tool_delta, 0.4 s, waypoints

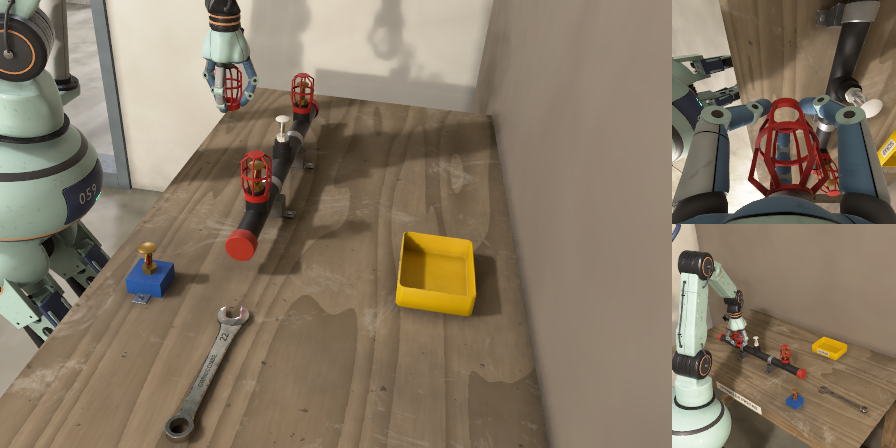R -192 483 1168, 1 100 0, 79 0 -61, 37, tips 0 -24 145, 24 14 146, -25 13 146. Base. Camera 1471, 4 55 83, 100 -7 0

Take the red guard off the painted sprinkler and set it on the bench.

R486473584500500534485t500525486i465483477m536482477 B500500500
